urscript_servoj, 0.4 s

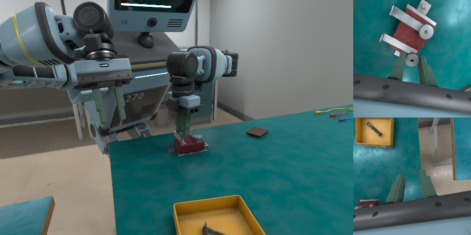R joints 153 68 -93 120 -94 95 69, 504 -353 199, 39 -13 -91, -31 -95 0, 30. L joints 129 -4 -85 81 -88 95 167, 473 -107 79, 0 -1 -100, 99 -15 0, 26. Torso joints 254. Base. Camera 913 -550 348, -68 65 -34, 69 72 -2
servoj([2.6729, 1.1923, -1.6303, 2.1005, -1.6321, 1.6570, 1.1982]) # right
rq_move(186) # right
servoj([2.2460, -0.0760, -1.4793, 1.4120, -1.5426, 1.6564, 2.9133]) # left
rq_move(195) # left
set_torso([0.254])
set_base([0.000, 0.000, 0.0000])

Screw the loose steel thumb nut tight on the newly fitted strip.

servoj([2.6729, 1.1915, -1.6303, 2.1003, -1.6323, 1.6577, 1.1986]) # right
servoj([2.2439, -0.0792, -1.4867, 1.4108, -1.5473, 1.6568, 2.9147]) # left
rq_move(216) # left
